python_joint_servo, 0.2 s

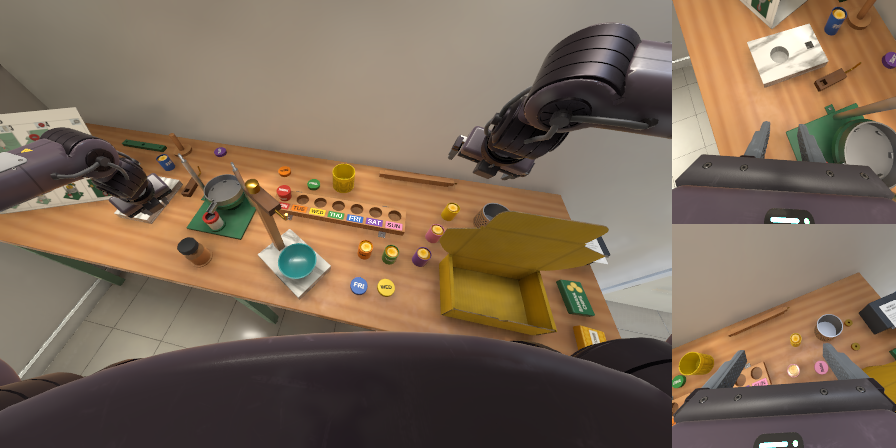R joints 142 61 -132 125 -79 -16 1, 499 -340 307, 53 -31 -79, -55 -84 -4, 110. L joints 105 70 -120 93 -62 -24 -21, 540 498 145, 34 36 -87, 75 -66 1, 39. Torso joints 809. Base. Camera 125 -2 657, 54 -2 -84, -4 -100 0
right.servo_j([2.481, 1.065, -2.311, 2.187, -1.386, -0.285, 0.019])
right.gripper.move(0.110)
left.servo_j([1.831, 1.223, -2.098, 1.624, -1.091, -0.414, -0.362])
left.gripper.move(0.039)
torso.move(0.809)
base.move(0.000, 0.000, 0.000)

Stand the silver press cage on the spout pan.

right.servo_j([2.416, 1.110, -2.350, 2.072, -1.377, -0.305, 0.010])
